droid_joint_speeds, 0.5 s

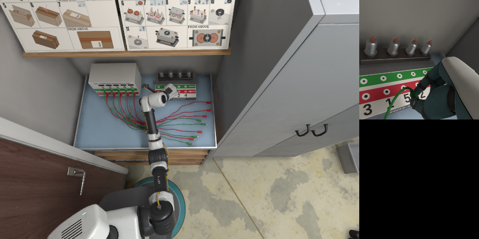R joints 50 0 73 -25 -83 49, 670 -304 1025, 24 5 -97, 62 -78 11, 0, tips 15 38 124, 16 58 125, 7 44 65, -10 41 58, -21 41 52. Torso joints 354. Base. Camera 99 -282 2094, 34 -5 -94, -19 -98 -1

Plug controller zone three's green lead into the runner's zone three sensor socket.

[0.12, -0.06, -0.57, 0.07, 0.72, 1.04, 1.00, 0.000, 0.000, 0.000, 0.000, 0.000, 0.000, 0.000, 0.002, -0.003, -0.002, 0.003, -0.003, -0.001, 0.002, -0.003, 0.000, 0.000, 0.000, 0.000]
